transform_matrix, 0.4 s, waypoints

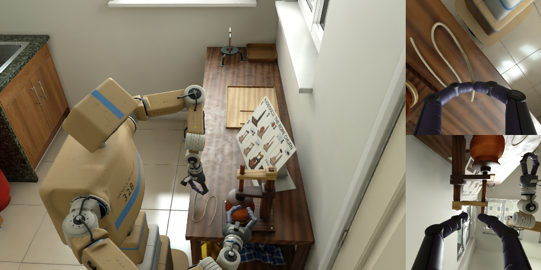R 510 -80 279, 24 95 -17, -97 24 0, 16, tips 0 -17 146, 0 16 147. L 327 182 50, 6 -2 -100, -78 63 -6, 0, tips 0 8 130, 0 -8 131. Base. Camera 435 -825 1273, -6 75 -65, 100 6 -3
right matrix: -0.040 -0.970 0.240 0.510 -0.170 0.244 0.955 -0.080 -0.985 -0.002 -0.174 0.279; gripper: 0.016; thumb: 0.000 -0.017 0.146; index: 0.000 0.016 0.147
left matrix: -0.626 -0.778 0.061 0.327 -0.780 0.626 -0.016 0.182 -0.026 -0.058 -0.998 0.050; gripper: 0.000; thumb: 0.000 0.008 0.130; index: 0.000 -0.008 0.131
base: 0.000 0.000 0.000

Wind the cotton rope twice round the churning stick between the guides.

right matrix: -0.041 -0.970 0.241 0.511 -0.171 0.244 0.955 -0.079 -0.984 -0.002 -0.175 0.278; gripper: 0.015; thumb: 0.000 -0.016 0.146
left matrix: -0.895 -0.429 0.122 0.327 -0.438 0.897 -0.060 0.183 -0.084 -0.107 -0.991 0.106; thumb: 0.000 0.002 0.126; index: 0.000 0.001 0.126
